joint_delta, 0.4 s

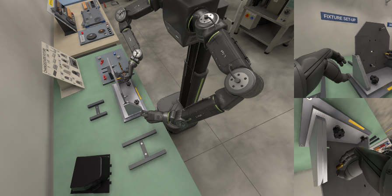R joints 72 30 -120 112 -20 -57 -14, 513 -24 1019, 100 0 -4, -2 77 -64, 22, tips 13 22 104, 20 57 105, 6 57 105, -9 34 55, -18 33 50. L joints 70 82 -121 100 56 37 53, 447 314 1032, 30 -73 -61, -89 2 -46, 30, tips 12 -18 104, 20 -61 106, 5 -61 106, -8 -34 55, -18 -33 50. Torso joints 888. Base. Camera 518 687 1701, -13 -56 -82, -92 37 -11

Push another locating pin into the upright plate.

R487507496532488469492499t500500500i500500500m500500500r500500500l501500500 L500500500500500500500501t500500499r500500499l500500500 B500500500
